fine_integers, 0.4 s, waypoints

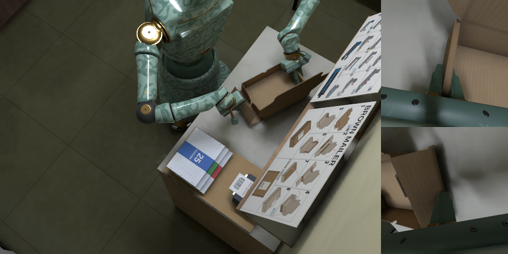R 504 -96 52, 7 40 -91, -13 -90 -41, 0. L 566 208 23, 63 -9 -77, -15 -99 0, 9. Base. Camera 1003 -632 1725, -31 18 -93, 61 79 -5
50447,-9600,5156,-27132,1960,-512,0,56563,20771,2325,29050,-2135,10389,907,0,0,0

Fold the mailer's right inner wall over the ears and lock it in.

51176,-6368,7483,-25799,1709,-1371,3398,56680,20664,1856,28934,-2109,10735,0,0,0,-2
